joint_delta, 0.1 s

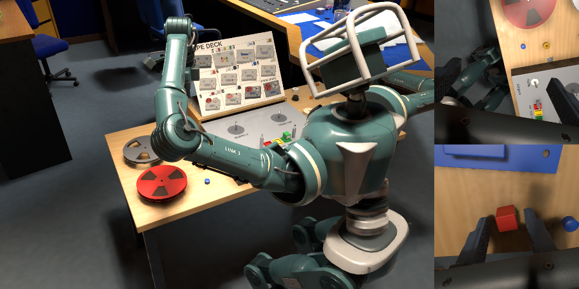R joints 92 113 -98 100 -92 85 -95, 235 -607 34, 0 0 -100, 99 -12 0, 44. L joints 147 54 -108 94 -54 116 93, 369 299 374, 0 0 -100, 76 -65 0, 110. Torso joints 263. Base. Camera -332 768 838, 62 -52 -59, -65 -76 -2

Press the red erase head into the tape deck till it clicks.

R494498485498499479499500 B500500500
